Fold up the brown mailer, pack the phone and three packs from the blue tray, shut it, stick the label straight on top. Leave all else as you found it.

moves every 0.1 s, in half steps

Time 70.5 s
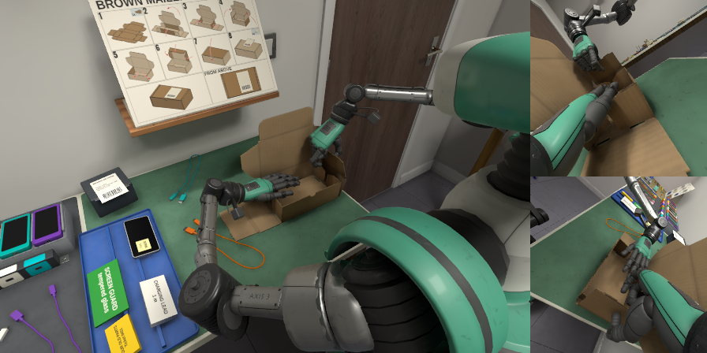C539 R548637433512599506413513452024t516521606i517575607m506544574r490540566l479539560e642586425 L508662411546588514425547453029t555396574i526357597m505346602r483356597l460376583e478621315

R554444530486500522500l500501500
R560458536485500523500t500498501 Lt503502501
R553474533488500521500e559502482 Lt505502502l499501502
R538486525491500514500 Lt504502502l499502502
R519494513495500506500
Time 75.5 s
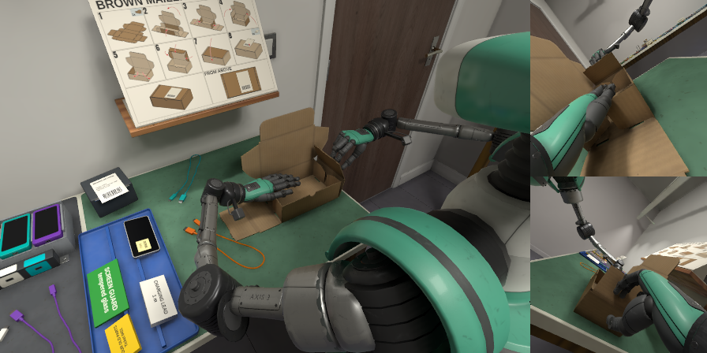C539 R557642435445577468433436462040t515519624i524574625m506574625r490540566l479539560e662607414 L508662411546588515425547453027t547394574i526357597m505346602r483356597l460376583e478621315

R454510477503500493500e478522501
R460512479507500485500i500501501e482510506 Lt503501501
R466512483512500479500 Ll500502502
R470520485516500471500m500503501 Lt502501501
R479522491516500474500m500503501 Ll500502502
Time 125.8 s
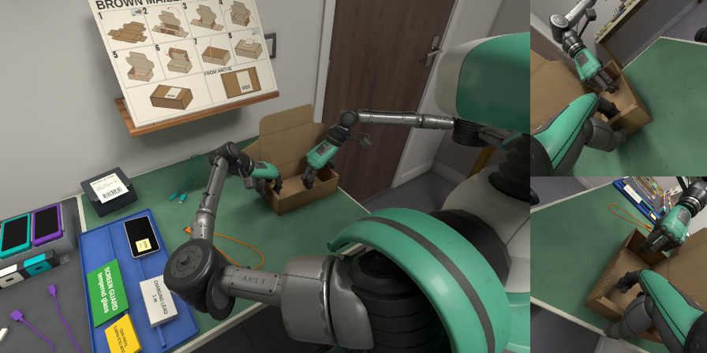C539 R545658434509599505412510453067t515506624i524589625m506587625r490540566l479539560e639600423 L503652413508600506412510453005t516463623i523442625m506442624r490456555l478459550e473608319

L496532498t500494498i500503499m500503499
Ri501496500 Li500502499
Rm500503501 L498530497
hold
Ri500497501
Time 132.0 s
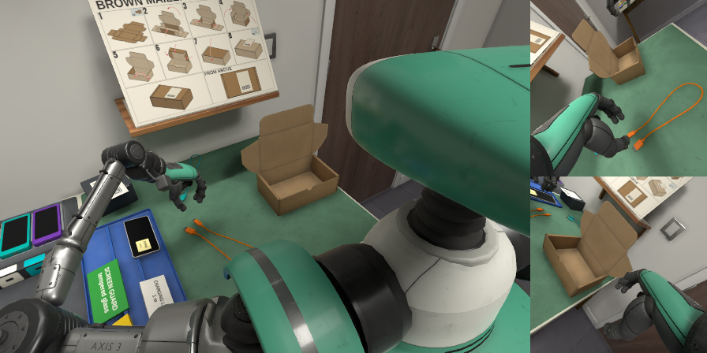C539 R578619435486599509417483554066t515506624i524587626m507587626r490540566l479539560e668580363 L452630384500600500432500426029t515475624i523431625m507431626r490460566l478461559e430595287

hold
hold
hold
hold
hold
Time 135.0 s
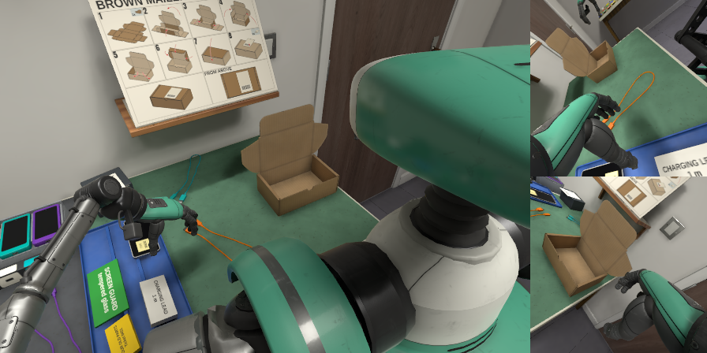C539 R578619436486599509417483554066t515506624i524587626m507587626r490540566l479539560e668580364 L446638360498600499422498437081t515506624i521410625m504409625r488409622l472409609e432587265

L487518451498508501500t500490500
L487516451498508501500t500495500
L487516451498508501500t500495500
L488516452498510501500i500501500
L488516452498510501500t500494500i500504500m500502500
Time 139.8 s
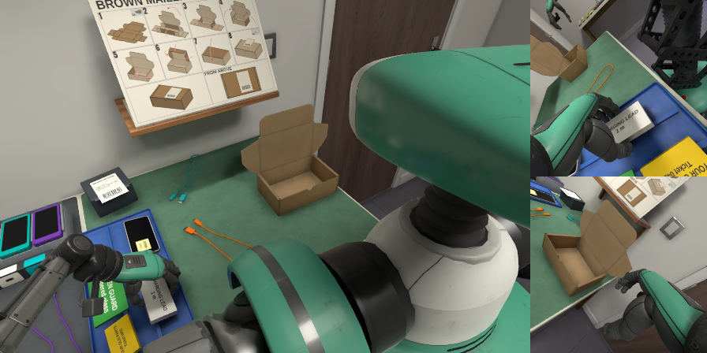C539 R578619436486599509417483554066t515506624i524587626m507587626r490540566l479539560e668580364 L439652335497600498414496449051t516487624i521421625m504421625r487421621l472415609e437576251

L500442500
L500454500
L500474500
hold
hold
hold
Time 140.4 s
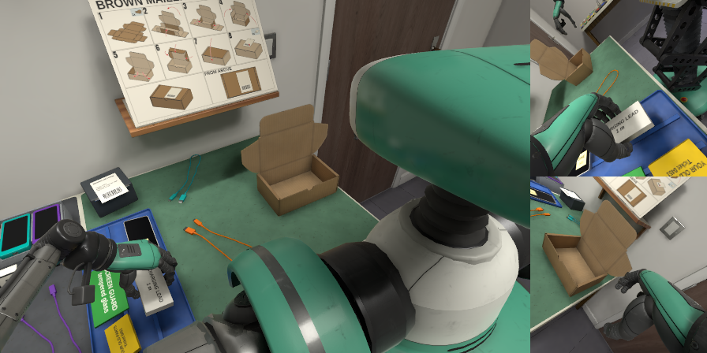C539 R578619436486599509417483554066t515506624i524587626m507587626r490540566l479539560e668580364 L439645335497600498414496449051t516487624i521421625m504421625r487421621l472415609e438574249

L509478506
L522456516500496500500
L540444538502482499500
L549450558504466499500
L554468572507452500500
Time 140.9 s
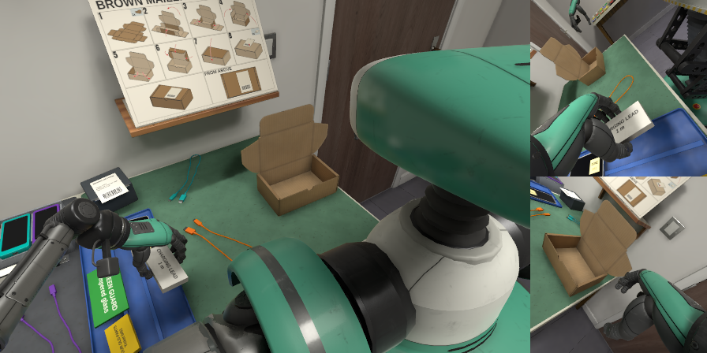C539 R578619436486599509417483554066t515506624i524587626m507587626r490540566l479539560e668580364 L447635344497600499423497436051t516487624i521421625m504421625r487421621l472415609e438574250

L553482578507446500500
L552492579507444500500
L550494580509442499500
L552494579509442499500
L552492579509444499500
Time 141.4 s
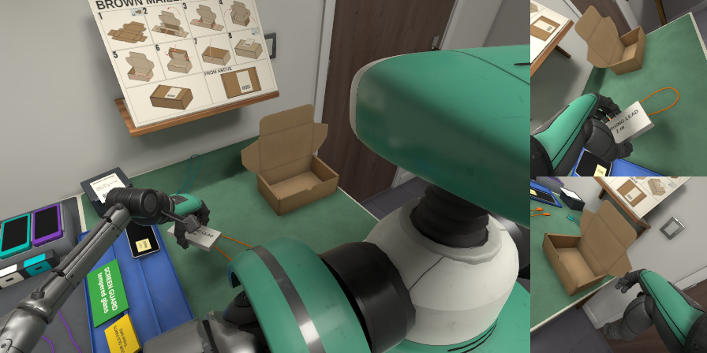C539 R578619436486599509417483554066t515506624i524587626m507587626r490540566l479539560e668580364 L460633363497600503462502407051t516487624i521421625m504421625r487421621l472415609e434580256

L553494580507444500500
L551494581508442501500e481572597
L553494580508442501500
L554492582510442500500
L563496585508442501500
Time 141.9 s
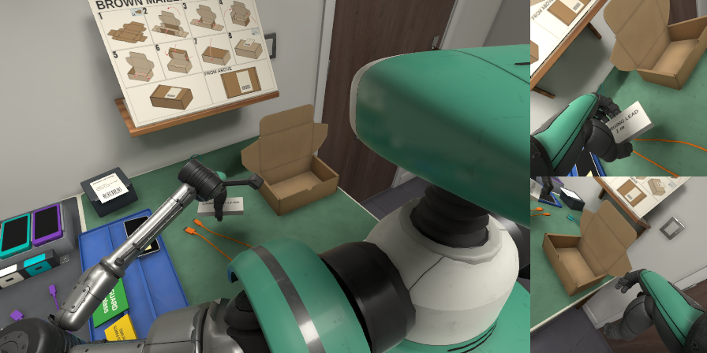C539 R578619436486599509417483554066t515506624i524587626m507587626r490540566l479539560e668580364 L473631383496600508511508401051t516487624i521421625m504421625r487421621l472415609e431598281

L575496587508442501500
L586500586507448503500
L594502583506452501500e577536662
L599506579506456501500e591522651
L600504578506458501500e602510636
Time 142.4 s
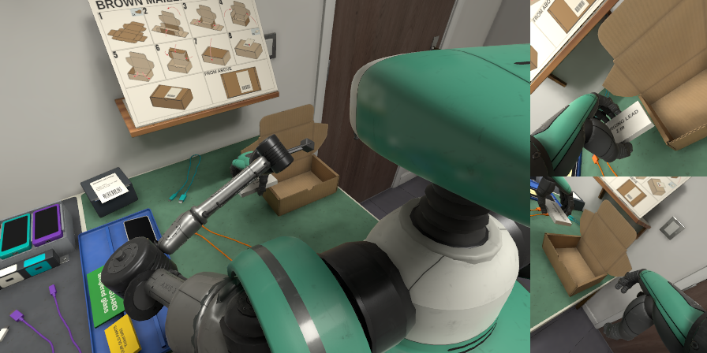C539 R578620436486599509417483554066t515506624i524587626m507587626r490540566l479539560e668580364 L495631404492599510552513415051t515487624i521421625m504421625r487421621l472415609e446610321

L601506575504460502500e615504622
L599504576504462502500e621494607
L596510579504468502500e625490588
L590514578506474501500e619482570
L572516566503484500500e591470551
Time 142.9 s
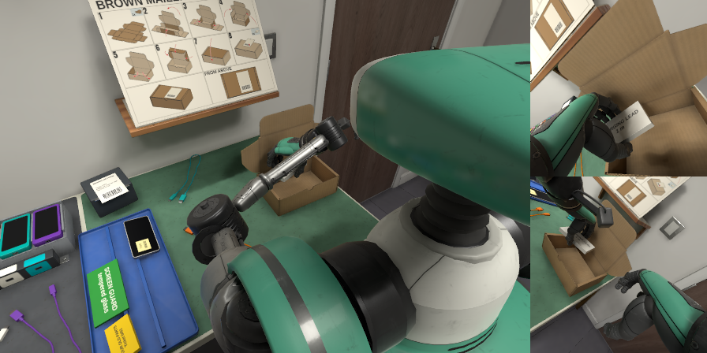C539 R578619436486599509417483554066t515506624i524587626m507587626r490540566l479539560e668580364 L519634424488599510573516434051t516487624i521421625m504421625r487421621l472415609e477609347

L548516549503494500500e555462535
L521510529e522472516
hold
hold
L499500498
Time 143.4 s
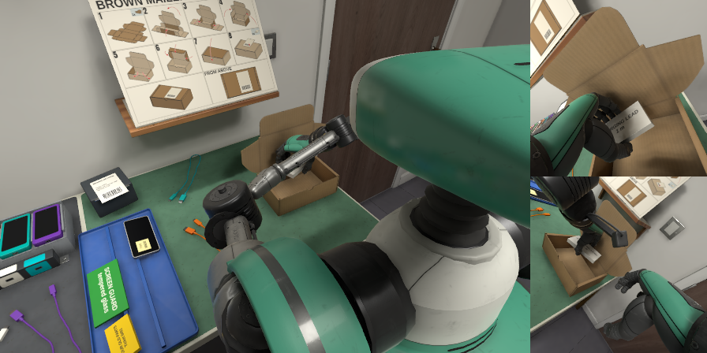C539 R578619436486599509417483554066t515506624i524587626m507587626r490540566l479539560e668580363 L523635429488599511574516435051t515487624i521421625m504421625r487421621l472415609e484604351

hold
L500506500
L500516500e497500500
L502532499e494498499
L502544499e494498499
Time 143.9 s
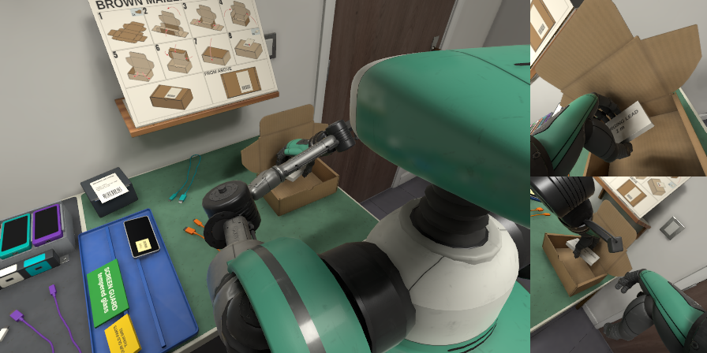C539 R578620436486599509417483554066t515506624i524587626m507587626r490540566l479539560e668580364 L523640429488599511574516435051t515487624i521421625m504421625r487421621l472415609e484604351

L502554499e494498499
L502556499e497496500
L502556499e499502498
L500554497e502512496
L499550498
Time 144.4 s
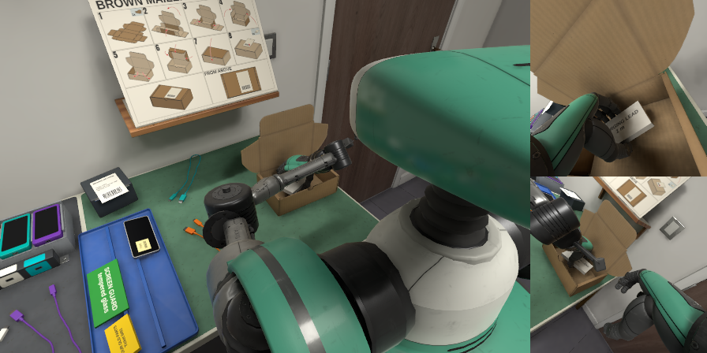C539 R578620436486599509417483554066t515506624i524587626m507587626r490540566l479539560e668580364 L523654429488599510574516435051t515487624i521421625m504421625r487421621l472415609e483604351

L500536500
L500522500
L499518498t502488499i499507499r501502500
L499520498
hold
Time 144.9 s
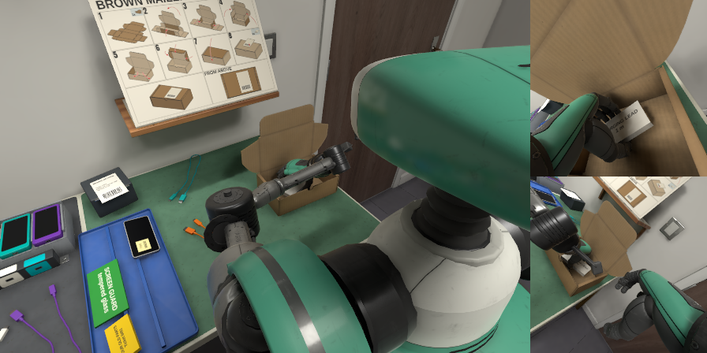C539 R578619435486599509417483554066t515506624i524587626m507587626r490540566l479539560e668580363 L524657429489599511574515435050t515486624i520420625m504420625r488420622l472415609e484606350

Lt501489499r500501500
hold
hold
L500502503500500500500
hold
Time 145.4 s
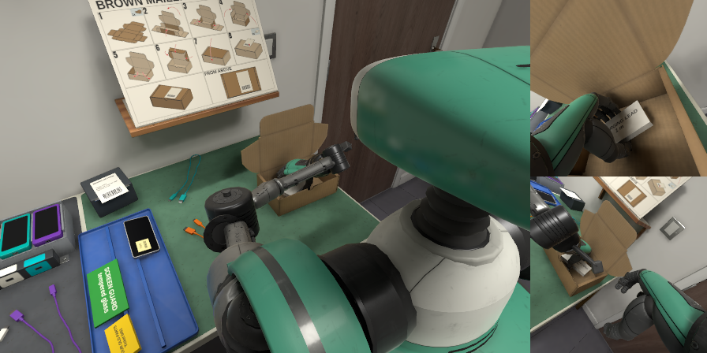C539 R578620435486599509417483554066t515506624i524587626m507587626r490540566l479539560e668580364 L524657429490599510574514434051t515486624i520420625m504420625r488419622l472415609e484606350

hold
Li500507500
hold
L500500500500500500500
hold
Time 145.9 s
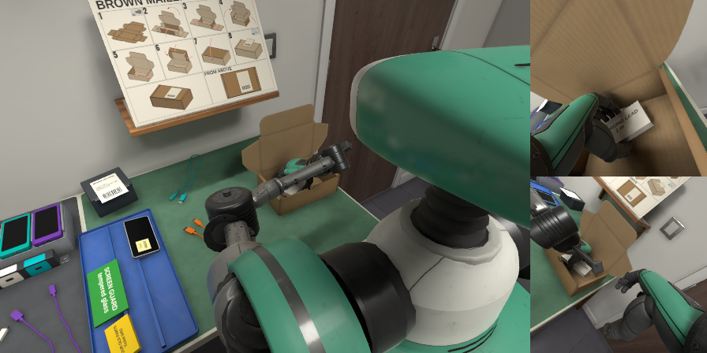C539 R578619436486599509417483554066t515506624i524587626m507587626r490540566l479539560e668580363 L524657429490599510574514434051t515486624i520420626m504420625r488419622l472415609e484606350

hold
hold
Lt500491499i500506499m500503499r500501500
Lt500497500i500502500m500501500
Lt500501500i500499500m500499500r500499500
Lt500501500i500499500m500499500r500498500l500498500
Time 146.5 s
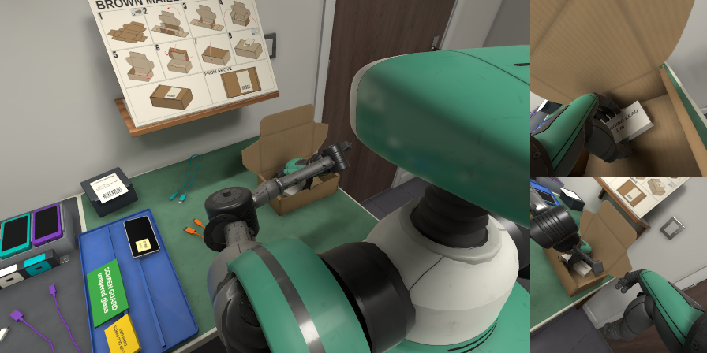C539 R578619436486599509417483554066t515506624i524587626m507587626r490540566l479539560e668580363 L524657429490599510574514434053t516487624i521419626m504419625r487419622l472415609e484606350

Lt500502500i500498500m500498500r500498500
Lt500502500i500498500m500498500r500497500l501499500
Lt500505500i500495500m500495500r500495500l501498500
Lt500506500i500496500m500496500r500496500l500499500
Lt499506500i500498500l500498500
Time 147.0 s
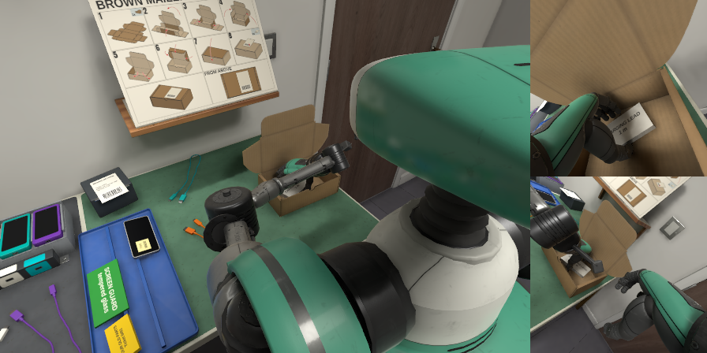C539 R578619436486599509417483554066t515506624i524587626m507587626r490540566l479539560e668580364 L524657429490599510574514434061t516491624i521414626m504414625r487414622l473412609e484606350

Lt499505500
Lt499505500
hold
hold
L499508498501500502500
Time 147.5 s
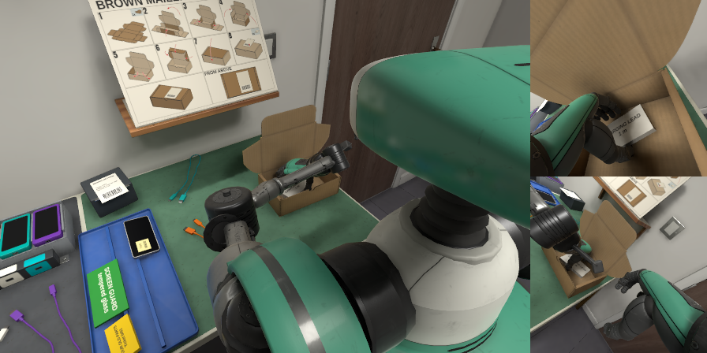C539 R578619436486599509417483554066t515506624i524587626m507587626r490540566l479539560e668580364 L524656429490599510574514434064t514493624i521414626m504414625r487413622l473411609e484606350

L498514497501500504500
L498508497501500504500
L499498498t500503501
L499472498
L500442497
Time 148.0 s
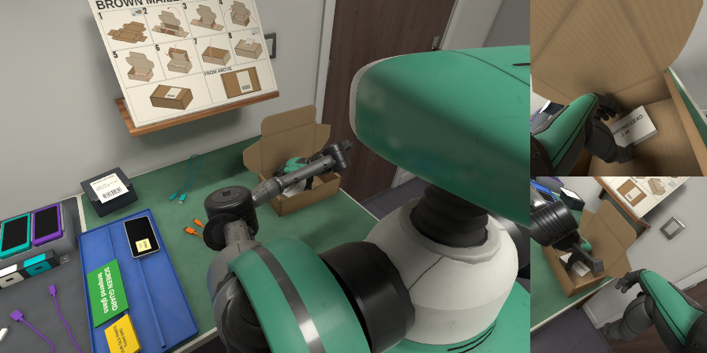C539 R578620436486599509417483554066t515506624i524587626m507587626r490540566l479539560e668580364 L524653429488599511574516434067t515496625i521414626m504414625r487413622l473411609e483606350

L503416493t500497500m500501500e487446512
L504408492t500491500i500503500m500502500e486426515
L503418493t500499500i501500500m500500499e489428513
L502440496t500501500i500501500m500500499e495452506
L500468497t500502499i500498500m500499500
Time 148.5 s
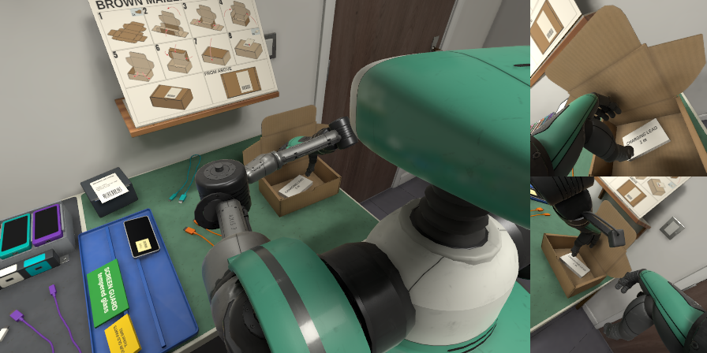C539 R578619436486599509417483554066t515506624i524587626m507587626r490540566l479539560e668580363 L524635427488599511574516434063t515493625i521415626m504415625r487413622l473411609e481592353

Li500499500
hold
hold
hold
L482498486500508500500t500502500i500498500m500498500r500498500l500499500
L461496469497520500500
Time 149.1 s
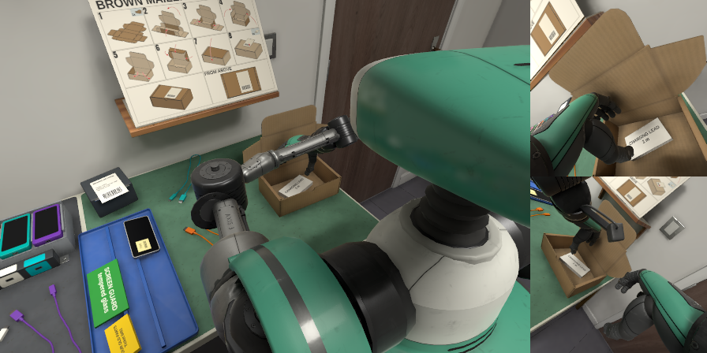C539 R579620436486599509417483554066t515506624i524587626m507587626r490540566l479539560e668580363 L522634426488599511571516432065t515493624i521413626m504413625r487412622l473410609e479591352

L431494449497532500500l500499500
L412492433497540500500e369494424
L404492424497546500500e362488400
L402492422496546498500e370484381
L405494423494546499500
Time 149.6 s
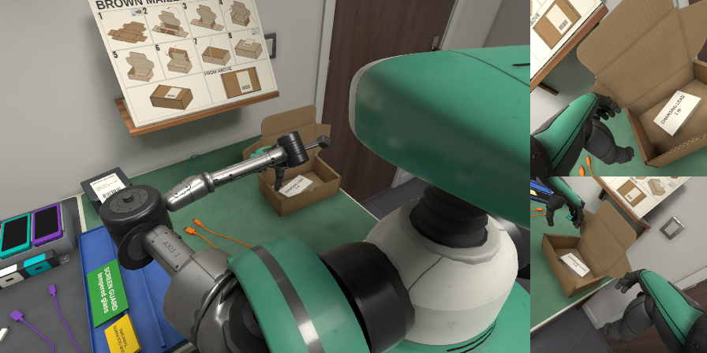C539 R578620436486599509417483554066t515506624i524587626m507587626r490540566l479539560e668580363 L500632409493599512542514410067t515494624i521412626m504412625r487412622l473410609e448589332

L405492423496546501500
L405492423496546501500
L405494423496546498500
L409498418496544498500
L413502413496542498500
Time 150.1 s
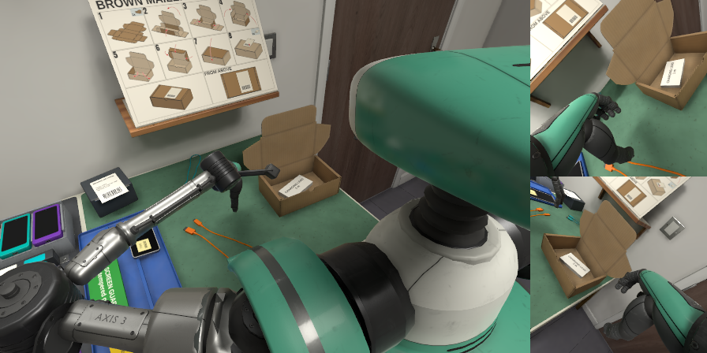C539 R578619436486599509417483554066t515506624i524587626m507587626r490540566l479539560e668580363 L478631389498599511504511401067t515494624i521412626m504412625r487411622l473410609e430587293

L421506407496540501500
L424508404496538501500
L429510401496538501500
L429512401496538498500
L430514400496538498500
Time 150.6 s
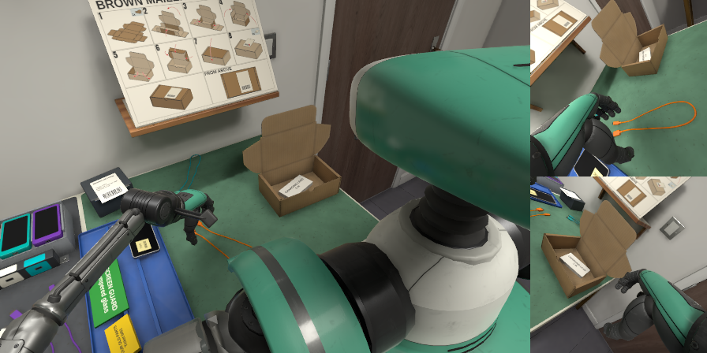C539 R578619436486599509417483554066t515506624i524587626m507587626r490540566l479539560e668580363 L460633364502600509470509405067t515494624i521412626m504412625r487411622l473410609e434583257

L429514401494536499500e540490415
L430514400496536501500
L432512401497538500500
L432514399494538499500
L432514399494538499500
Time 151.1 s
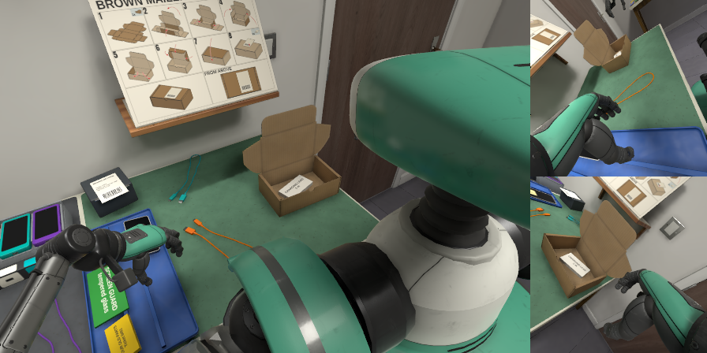C539 R578619436486599509417483554066t515506624i524587626m507587626r490540566l479539560e668580364 L443636339504600507442508419067t515494624i521412626m504412625r487411622l473410609e444580239

L430514400494538499500
L430514400494540499500e511506487
L433520400493538500500e505508494
L438528407494536499500
L460540438494524499500
